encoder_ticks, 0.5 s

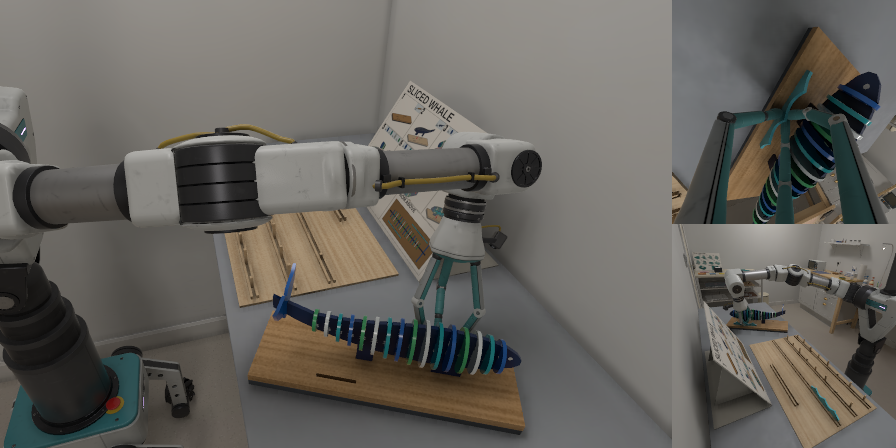R joints 116 29 -127 37 -79 98 -62, 707 -430 892, -20 -35 -92, -42 -81 40, 5, tips 0 -9 199, 6 6 198, -6 6 198. Torso joints 226. Base. Camera 386 -779 1429, 29 76 -59, 95 -32 5
3371,2381,602,2464,1152,3163,1345,5,0,-9,199,6,6,198,-6,6,198,226,0,0,2048

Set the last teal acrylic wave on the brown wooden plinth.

3374,2373,603,2454,1152,3172,1341,18,0,-16,200,13,8,200,-14,7,199,226,0,0,2048
